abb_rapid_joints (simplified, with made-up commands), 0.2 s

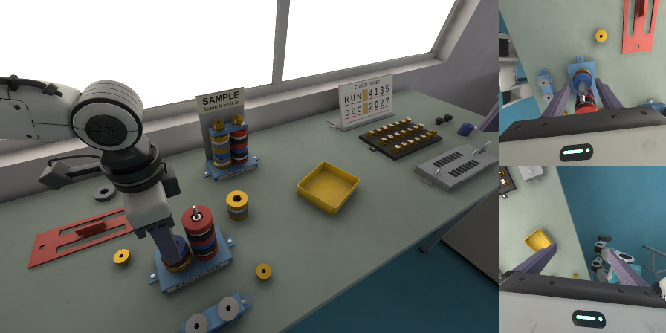R joints 158 68 -121 106 -58 115 -49, 328 -367 1172, 0 0 -100, -100 3 0, 128. L joints 116 36 -112 117 106 -76 9, 381 128 954, 0 0 -100, 92 39 0, 64. Torso joints 351. Base. Head -4 41. Camera 154 -6 1328, 75 -6 -66, -8 -100 0
T_ROB_R: MoveAbsJ [157.8,68.1,-120.8,106.4,-57.5,115.0,-49.4], v10, fine, tool0;
T_ROB_R: g_MoveTo 128.0;
T_ROB_L: MoveAbsJ [115.5,35.6,-111.6,117.5,105.8,-75.5,8.8], v10, fine, tool0;
T_ROB_L: g_MoveTo 63.8;
Set_torso [350.9];
Set_base [0.0,0.0,0.0];
Set_head [-4.4,41.4];

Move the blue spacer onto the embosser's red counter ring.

T_ROB_L: MoveAbsJ [112.9,35.0,-113.3,117.8,102.4,-73.1,10.1], v150, fine, tool0;
Set_base [0.1,0.1,0.0];
